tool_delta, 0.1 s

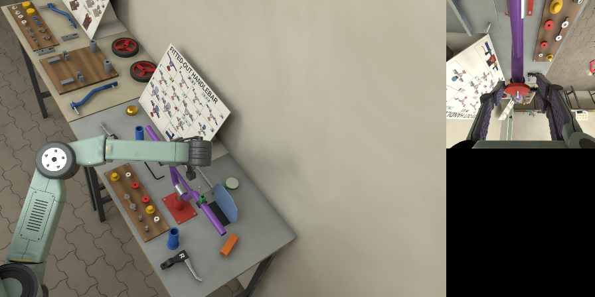R -38 1038 784, -38 76 53, -82 0 -57, 58. Base. Camera 1263, 11 78 62, 99 -14 0

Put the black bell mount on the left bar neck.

R498499502500499500491 B500500501
